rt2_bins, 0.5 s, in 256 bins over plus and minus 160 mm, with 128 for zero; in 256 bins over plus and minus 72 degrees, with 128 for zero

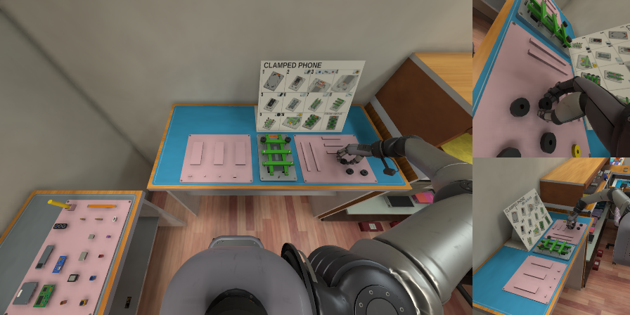R 456 -466 14, 0 0 -100, 57 82 0, 22, tips 12 22 105, 20 56 106, 5 57 105, -8 34 56. Base. Head 0 59. Camera 119 -3 603, 52 0 -86, 0 -100 0

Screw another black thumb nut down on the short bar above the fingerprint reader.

0 128 128 135 128 128 128 244 129 136 125 127 124 127 128 125 127 128 128 127 128 128 128 128 128
